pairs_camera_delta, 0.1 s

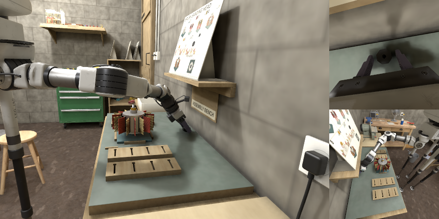R 109 94 1013, 54 76 35, 27 24 -93, 62. Base. Camera 377, 3 -97 -24

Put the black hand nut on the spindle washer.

position x=+0 y=+1 z=+0 rotation rx=+0.1 ry=+0.1 rz=-0.1 grip=-37 | base forward=+0 left=+0 turn_left=+0.0
